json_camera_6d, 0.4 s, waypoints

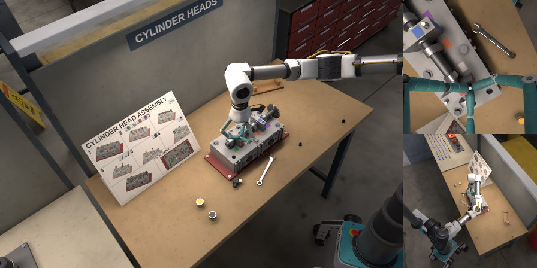R 160 29 1287, 10 66 75, -41 71 -57, 7, tips 0 -9 165, 10 5 168, -8 6 167. Base. Camera 1952, -10 -66 -75
{"arm": {"position": [0.160, 0.029, 1.287], "rotation": [0.907, 0.247, -0.341, -0.408, 0.713, -0.570], "gripper": 0.007, "thumb": [0.000, -0.009, 0.165], "index": [0.010, 0.005, 0.168], "middle": [-0.008, 0.006, 0.167]}, "base": [0.000, 0.000, 0.000]}

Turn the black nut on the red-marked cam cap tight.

{"arm": {"position": [0.161, 0.029, 1.288], "rotation": [0.828, 0.360, -0.431, -0.552, 0.663, -0.506], "gripper": 0.018, "thumb": [0.000, 0.007, 0.156], "index": [-0.018, -0.009, 0.145], "middle": [0.018, -0.008, 0.144]}, "base": [0.000, 0.000, 0.000]}
